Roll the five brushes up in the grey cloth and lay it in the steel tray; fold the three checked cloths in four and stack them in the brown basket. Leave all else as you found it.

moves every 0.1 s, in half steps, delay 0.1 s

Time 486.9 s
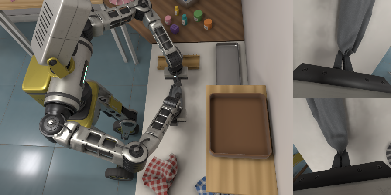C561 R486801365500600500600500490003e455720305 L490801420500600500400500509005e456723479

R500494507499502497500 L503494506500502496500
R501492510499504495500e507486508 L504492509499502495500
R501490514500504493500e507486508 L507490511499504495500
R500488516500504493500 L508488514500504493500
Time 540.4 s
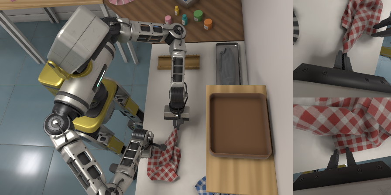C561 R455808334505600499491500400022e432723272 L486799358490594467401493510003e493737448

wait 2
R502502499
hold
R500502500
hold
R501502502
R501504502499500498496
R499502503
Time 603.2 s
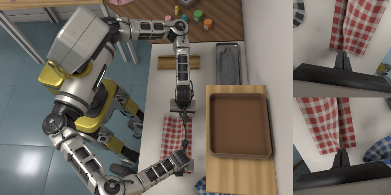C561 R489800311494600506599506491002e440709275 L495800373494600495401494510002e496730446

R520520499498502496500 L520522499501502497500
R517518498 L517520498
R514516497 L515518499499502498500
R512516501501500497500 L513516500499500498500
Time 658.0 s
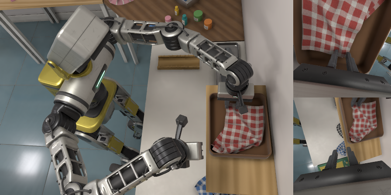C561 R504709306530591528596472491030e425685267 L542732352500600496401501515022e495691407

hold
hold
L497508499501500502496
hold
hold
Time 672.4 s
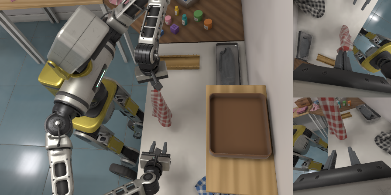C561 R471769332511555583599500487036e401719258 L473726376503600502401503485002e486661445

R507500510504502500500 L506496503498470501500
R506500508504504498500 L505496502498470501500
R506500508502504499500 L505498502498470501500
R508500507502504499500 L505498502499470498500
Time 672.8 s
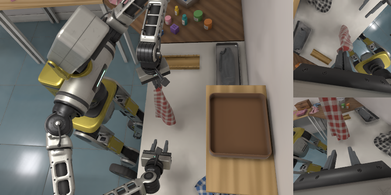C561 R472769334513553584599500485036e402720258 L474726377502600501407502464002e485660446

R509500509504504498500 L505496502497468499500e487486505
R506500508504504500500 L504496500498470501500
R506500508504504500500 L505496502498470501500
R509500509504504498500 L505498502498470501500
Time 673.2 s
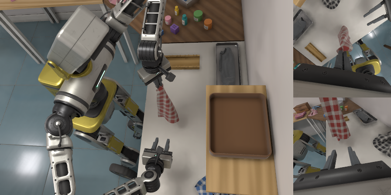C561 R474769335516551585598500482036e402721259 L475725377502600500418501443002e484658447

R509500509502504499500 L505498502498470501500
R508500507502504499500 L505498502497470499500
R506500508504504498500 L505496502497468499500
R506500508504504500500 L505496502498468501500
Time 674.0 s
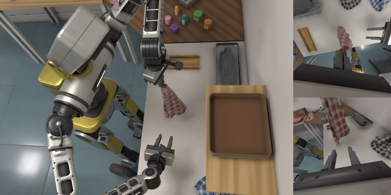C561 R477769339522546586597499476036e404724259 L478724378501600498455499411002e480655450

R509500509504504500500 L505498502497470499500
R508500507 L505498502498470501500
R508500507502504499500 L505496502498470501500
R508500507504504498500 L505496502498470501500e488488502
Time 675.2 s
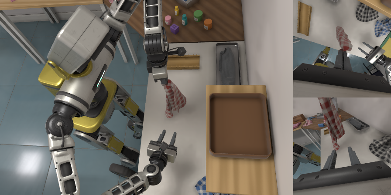C561 R481769343527541587595499470036e406727261 L481723379503600496505496400002e476651451

R501500502501502502500
L500500500500498500500
R500500500500500500500
hold
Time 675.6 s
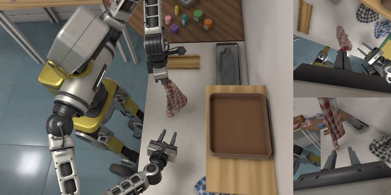C561 R481769343528541587595500469036e406727261 L481723379503600496508496400002e476651451

hold
hold
hold
hold
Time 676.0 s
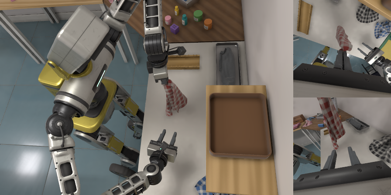C561 R481769343528541587595500470036e406727261 L481723379503600496508496400002e476651451

hold
hold
hold
hold
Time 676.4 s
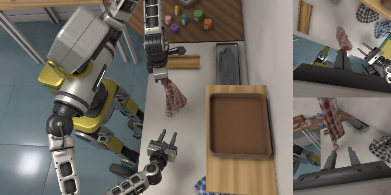C561 R481769343528541587595500470036e406727261 L481723379503600496508496400002e476651451

hold
hold
hold
hold
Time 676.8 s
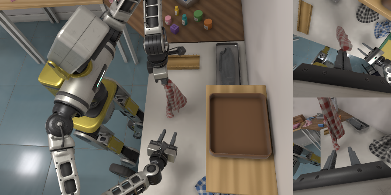C561 R481769343528541587595500470036e406727261 L481723379503600496508496400002e476651451

hold
hold
hold
hold
hold
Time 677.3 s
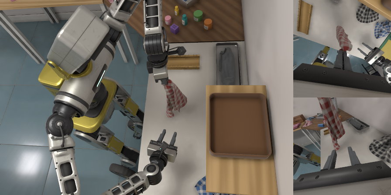C561 R481769343528541587595500470036e406727261 L481723379503600496508496400002e476651451

hold
hold
hold
hold
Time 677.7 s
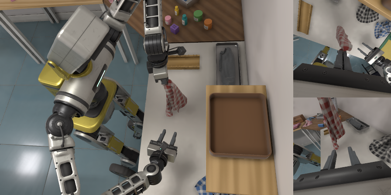C561 R481769343528541587595500470036e406727261 L481723379503600496508496400002e476651451

hold
hold
R503500505
R504502512
R508502519e518498504
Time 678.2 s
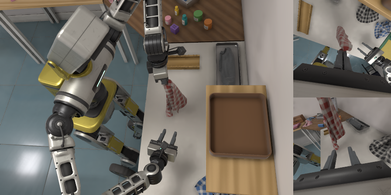C561 R482769344528541587595500470036e406727261 L481723379503600496508496400002e476651451

R510502528500500500496
R515504537
R519506544
R520506546
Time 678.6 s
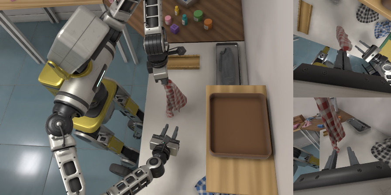C561 R484770351528541587595500470032e411727263 L481723379503600496508496400002e476651451

R518506547
R516508543e537506519
R514510540500500500497e534504518
R514510535e532504517
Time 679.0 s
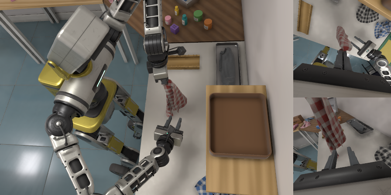C561 R489771362528541587595500470029e422730268 L481723379503600496508496400002e476651451

R512510532e527504517
R510510528e522506516 L500498500
R507512526e519506515
R506512520
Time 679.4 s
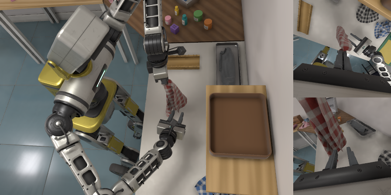C561 R491773368528541587595500470029e426731271 L481722379503600496508496400002e476651451

R507506517
R504504512
R502502508
hold
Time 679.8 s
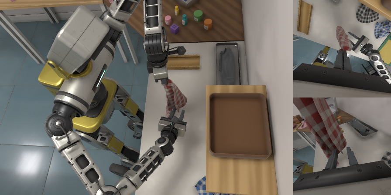C561 R492775371528541587595500470029e429732273 L481722379503600496508496400002e476651451

hold
hold
hold
hold
hold
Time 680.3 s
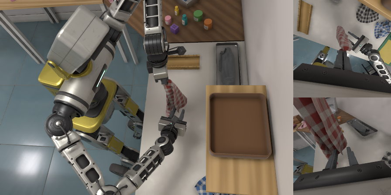C561 R492775371528541587595500470029e429732273 L481722379503600496508496400002e476651451

hold
R500502500500500500471
hold
R500500500
hold
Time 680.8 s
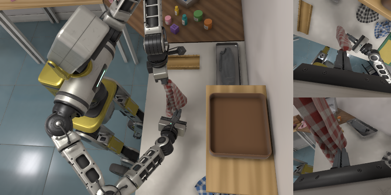C561 R492775371528541587595500470002e429732273 L481722379503600496508496400002e476651451

hold
hold
hold
hold
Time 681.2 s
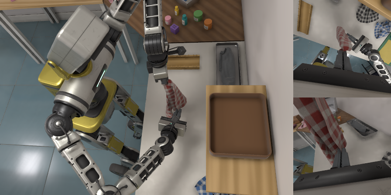C561 R492775371528541587595500470002e429732273 L481722379503600496508496400002e476651451

hold
R500500496 L500500500500502500500
R500498491496500500500 L500502500500506500500
R498494483492498502500 L502502499502512499500
R496492475490498503500 L503502501502518499500
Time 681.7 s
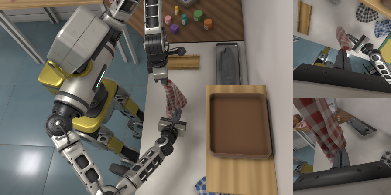C561 R492775370528543586595499470002e429731273 L481723379503600496504496400002e476651451

R494492467488498504500 L502504499502522499500
R492490463485496506500 L504504498502526499500e505506497
R494488458482496505500e501448486 L504504500502530499500
R493488456482496505500 L504506500502532499500
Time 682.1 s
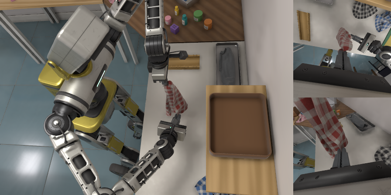C561 R490773363524552582596500472002e428723269 L482723378503600497486497401002e478653451

R493488456482496505500 L503506501502532499500
R491488457482494505500 L504504500502532499500
R492484459480496506500 L504504500502532499500
R492484459480496506500 L504506498502530499500
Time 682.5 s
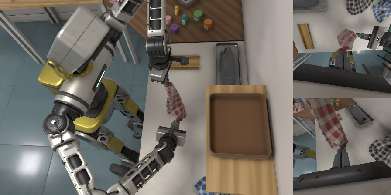C561 R489770353520564575597499475002e427714266 L483725378503600498463499407002e480655451

R493482461482496505500e494460494 L504508498501530497500
R492480463482496505500 L504508498501532497500e504506500
R491478466482496505500 L504508498500532500500
R491478466480496504500 L504508498500532500500
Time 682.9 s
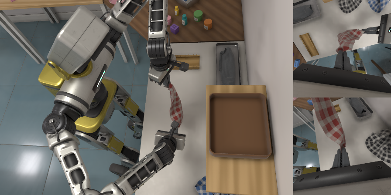C561 R487765344515575564598500478002e425703264 L483726378503600498439500421002e483658450

R491478466480496504500 L504508498499532498500
R491476466482496505500 L502508499499532498500
R490476464482496505500 L504508498500530500500
R493476465481496503500 L504510498500530500500
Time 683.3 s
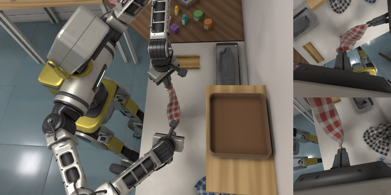C561 R485760337511583554598500480002e424698264 L484728378503600497424500435002e484660451

R492474468480496504500 L504510498497532499500e505508502
R490472469480496504500 L502508499497532499500
R491470471480496504500 L501508497500532500500
R493468470481496503500e497466506 L503510496500532500500
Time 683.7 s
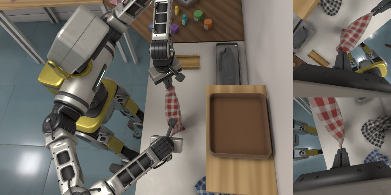C561 R483754329508591540599499483002e422690264 L485730377502600495409500458002e487663451

R494466472481496503500e497464508 L503510496500530500500
R492462472480496504500 L502510499499530498500
R492462472480496504500 L501508497497532499500
R495462473480494504500 L503510496498532501500
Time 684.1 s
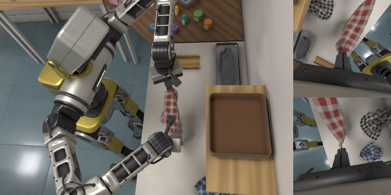C561 R481747323505596528599499485002e421685266 L485732377502600494403500477002e488666451

R494462476480494504500 L503510496500530500500
R494464476481496503500 L502510499500528500500
R495468478483498502500 L502506499499526498500
R496474484487498500500 L502506499499520498500
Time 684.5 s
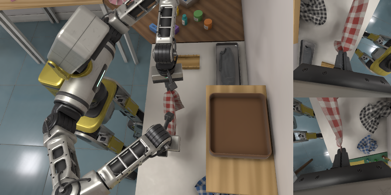C561 R480738317502599512599500489002e421678268 L486734376500600493400500502002e491670451

R497482490491498500500 L500504500500514500500
R498490492494498501500 L500502500500508500500
R500496496496498502500 L500502500500504500500e497496499
Re500492504
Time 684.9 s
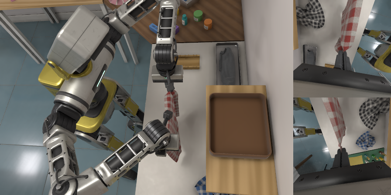C561 R480735316501600507599500490002e421676269 L486735376500600493400501509002e491670451

hold
hold
hold
hold
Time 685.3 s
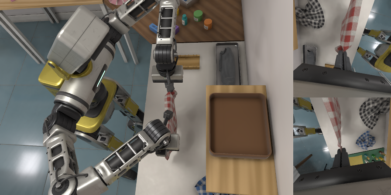C561 R480735316501600507600500490002e421675269 L486735376500600493400500509002e491670451

hold
hold
hold
hold
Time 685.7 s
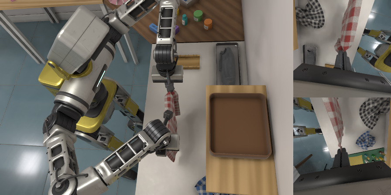C561 R480735316501600507600500490002e421675269 L486735376500600493400500509002e491670451

hold
hold
hold
hold
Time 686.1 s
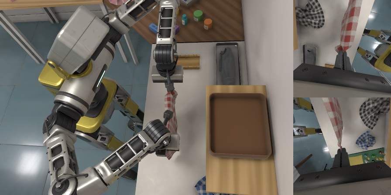C561 R480735316501600507600500490002e421675269 L486735376500600493400500509002e491670451

hold
hold
hold
hold
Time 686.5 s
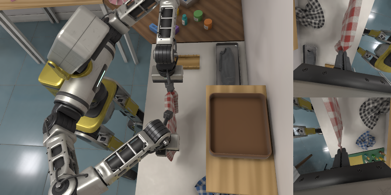C561 R480735316501600507599500490002e421675269 L486735376500600493400500509002e491670451

hold
hold
hold
hold
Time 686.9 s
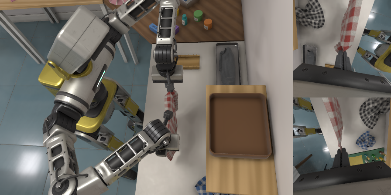C561 R480735316501600507599500490002e421675269 L486735376500600493400500509002e491670451

hold
hold
hold
hold
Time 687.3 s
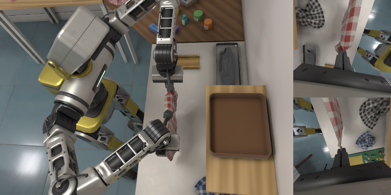C561 R480735316501600507600500490002e421675269 L486735376500600493400500509002e491670451

hold
R501500497 L504500498
R504502495 L505502497
R510504493 L510506497
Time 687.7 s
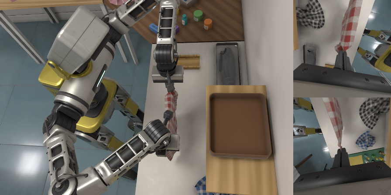C561 R480735315501600507600500490002e421675269 L486735376500600493400500509002e491670451

R513506491 L513510495
R517508489 L517514493
R518510486 L520518494
R519514488 L520520494
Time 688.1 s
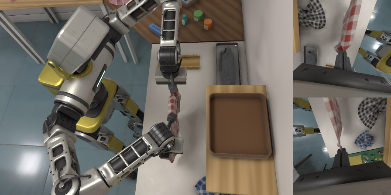C561 R483737313501600507600500490002e422676270 L489738375500600493400500509002e492671450

R518518491 L518522495
R514522493 L514526497
R512524496 L511526499
R508522498 L507522501
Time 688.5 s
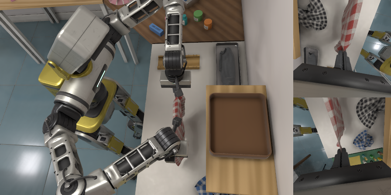C561 R487742311501600507600500490002e425679270 L493743374500600493400500509002e494675448

R506518499 L507518501498500501500
R504512498 L504512500
R504508498 L503508501
R502504499
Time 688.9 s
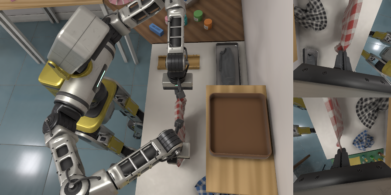C561 R488744311501600507600500490002e426680270 L494746374499600492400500509002e494677449

hold
L500500500
hold
hold
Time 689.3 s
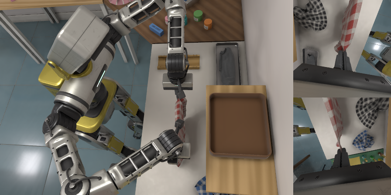C561 R488745311501600507599500490002e426680270 L494747374499600492400500509002e495677448

hold
hold
hold
hold
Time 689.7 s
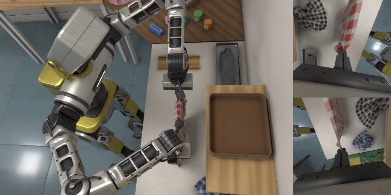C561 R488745311501600507600500490002e426680270 L494747374499600492400500509002e495677448

hold
hold
hold
hold
R496502500 L498502501
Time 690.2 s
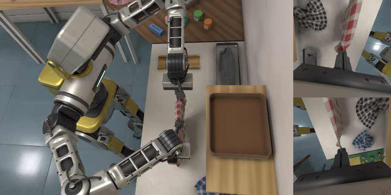C561 R488745311501600507600500490002e426680270 L494747374499600492400500509002e495677448

R493506499 L494506501e498494496
R488510499 L488510502
R483514502e490498494 L481512503
R477518503e486500491 L478520505503500501500
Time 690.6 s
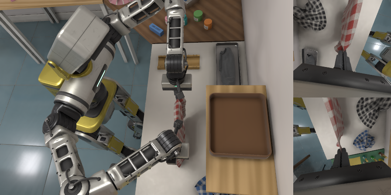C561 R486746311501600507600500490002e426681269 L493748374499600492400500509002e494676448

R473520501500498500500e483504489 L475524504
R471524502 L471524504
R471524502 L471524504
R470526502 L471526504500502500500
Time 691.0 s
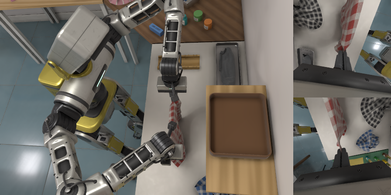C561 R481750312501600507600500491002e422682267 L487752374499600493400500509002e495677447

R470526502 L471528504
R471526502 L470528502
R471526502 L471526504
R471528502 L471526504
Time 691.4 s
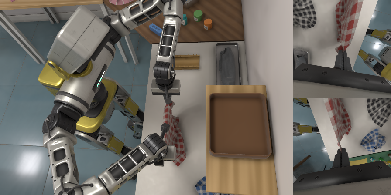C561 R474756312501600507600500491002e419684265 L481758375499600493401500510002e496678445

R471528502 L471528504
R471526504 L472528503
R471526504e487506493 L472526503e503502480
R471526502e487506493 L471526504
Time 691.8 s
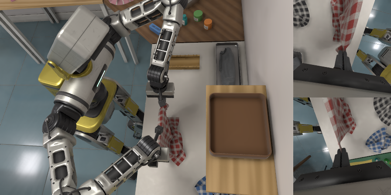C561 R468762313501600507600500491002e416687263 L474764376499600493401500510002e497681442

R471526502e487508493 L471526504
R470526502 L471526504
R470526502 L470526502
R470526502 L470526502
